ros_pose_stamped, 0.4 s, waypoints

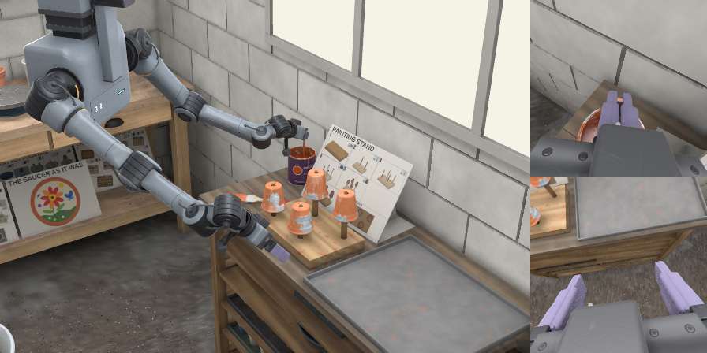R 735 -298 1177, 38 52 -76, 80 -59 0, 94. L 514 667 1040, 19 84 -50, 97 -22 0, 6. Base. Camera 1303 -1848 2300, -31 82 -48, 94 35 -1
right_pose: {position: {x: 0.7345, y: -0.2976, z: 1.1771}, orientation: {x: -0.838, y: -0.423, z: -0.307, w: 0.154}}
right_gripper: {position: 0.0940}
left_pose: {position: {x: 0.5141, y: 0.6675, z: 1.0404}, orientation: {x: -0.679, y: -0.539, z: -0.389, w: 0.312}}
left_gripper: {position: 0.0064}
base: {forward: 0.0000, left: 0.0000, turn_left: 0.000}

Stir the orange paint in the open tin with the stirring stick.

right_pose: {position: {x: 0.7345, y: -0.2976, z: 1.1773}, orientation: {x: -0.838, y: -0.423, z: -0.307, w: 0.154}}
left_pose: {position: {x: 0.4882, y: 0.6322, z: 1.0398}, orientation: {x: -0.678, y: -0.539, z: -0.389, w: 0.313}}
left_gripper: {position: 0.0000}
base: {forward: 0.0001, left: -0.0001, turn_left: 0.000}
